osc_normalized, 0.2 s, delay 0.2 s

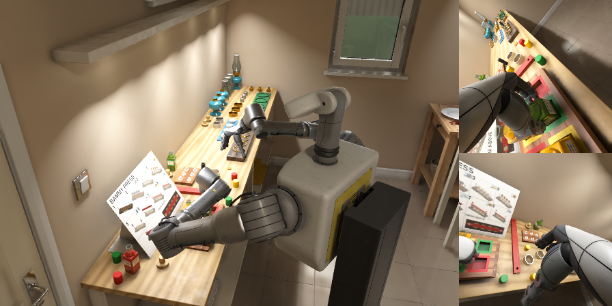R 625 -253 1149, 0 0 -100, 100 0 0, 104, tips 9 -10 133, 25 112 135, 7 113 135, -11 113 131. L 613 -62 930, 10 26 -96, -53 83 17, 40, tips 14 -22 134, 26 -78 135, 7 -78 136, -11 -47 60. Base. Camera -333 807 1915, 60 -65 -48, -74 -68 0

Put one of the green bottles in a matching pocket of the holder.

[0.000, 0.000, 0.000, 0.000, 0.000, 0.000, -1.00, 0.000, 0.000, 0.000, 0.000, 0.000, 0.000, 0.000, 0.000, 0.000, 0.000, 0.000, 0.000, 0.000, 0.000, 0.000, 0.000, 0.000, 0.000, 0.18, 0.000, 0.019, 0.003, 0.000, -0.013, 0.003, 0.001, -0.019, 0.004, 0.000, 0.000, 0.000, 0.000, 0.000, 0.000]
